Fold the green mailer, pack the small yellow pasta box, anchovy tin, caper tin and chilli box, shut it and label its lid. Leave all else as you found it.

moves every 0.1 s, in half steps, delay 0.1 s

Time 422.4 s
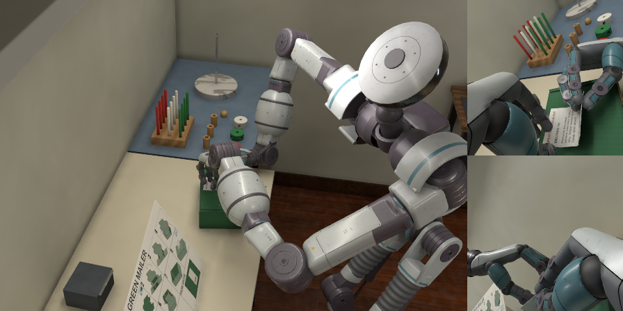C537 R511831661479500402408466519000t522548652i530563655m506566654e570748757 L495830648498600506551506414018t521461653i530422655m506422654e551798519

R505500498500496500500 L500510530e478462511
R503500499500496500500 L501508518e487474505
hold
hold
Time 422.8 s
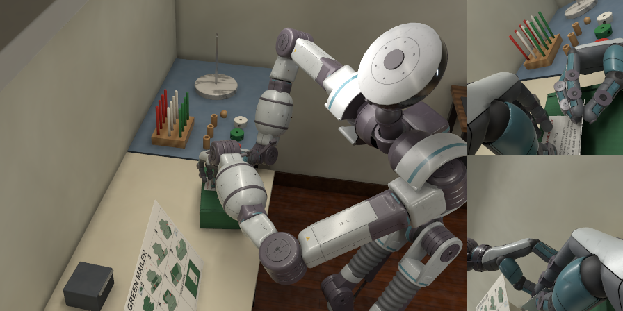C537 R512831661482500402408466517000t522548652i530563655m506566654e571748757 L495833653498600506551506414018t521461653i530422655m506422654e548793520

hold
hold
Rt502507498i500495498m500498499 L500510504502510501500e493482495
Rt501502500i500498500m500499500 L501520507502520501500e488466493
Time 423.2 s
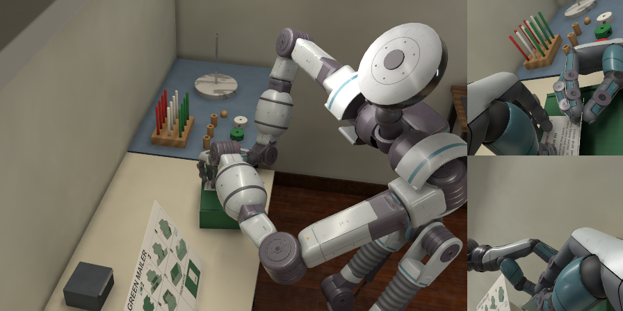C537 R512831661482500402408466517000t522548652i530563655m506566654e571748757 L495833653498600506550507414018t521461653i530422655m506422654e547792520

Rt500499500i500501500m500501500 L499520502500518500500e491474496
L500520500e498494499
Rt500499500i500501500m500501500 L500520500
Ri500505501m500501500 L497518501502502501500
